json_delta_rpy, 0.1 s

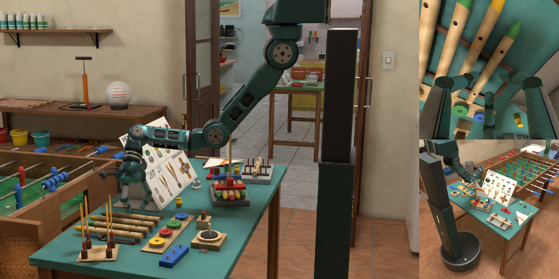R 538 195 56, -1 0 -100, -1 -100 0, 44, tips 0 -30 153, 26 15 152, -26 15 152. Base. Camera -168 1637 668, 28 -93 -23, -96 -29 -1

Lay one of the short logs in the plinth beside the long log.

{"arm": {"position": {"x": -0.1, "y": 0.3, "z": -7.4}, "grip": 0.29}}
